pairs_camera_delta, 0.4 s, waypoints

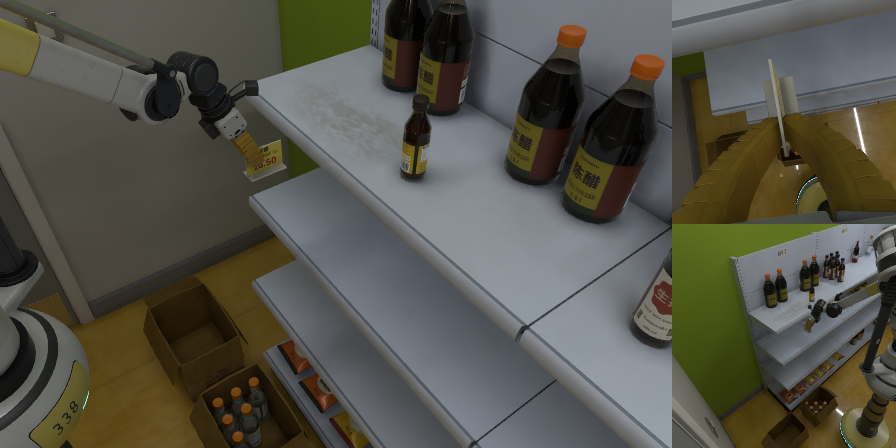R -176 -140 1211, 33 51 79, 57 56 -60, 0. Camera 1946, 0 -73 -68

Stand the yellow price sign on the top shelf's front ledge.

position x=+35 y=-42 z=-79 rotation rx=+0.1 ry=+0.3 rz=-0.2 grip=-1
